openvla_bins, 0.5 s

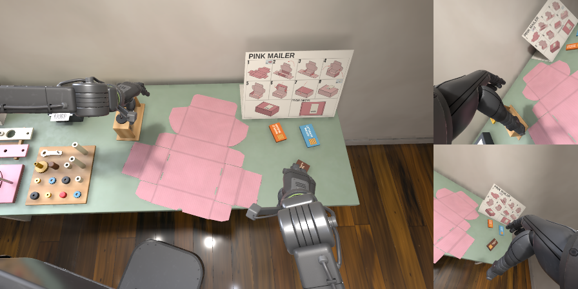R 152 106 591, 0 39 92, 31 -88 37, 81, tips 13 -10 103, 18 89 104, 3 90 105, -11 90 102, -24 88 86. L -224 -108 744, 0 39 92, -31 88 -37, 81, tips 13 10 103, 18 -89 104, 3 -90 105, -11 -90 102, -24 -88 86. Base. Camera 1042, 0 -39 -92

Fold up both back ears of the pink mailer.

130 129 128 128 128 128 255 128 128 128 128 128 128 128 128 128 128 128 128 128 128 128 130 128 128 128 128 128 255 128 128 128 128 128 128 128 128 128 128 128 128 128 128 128 174 36 152
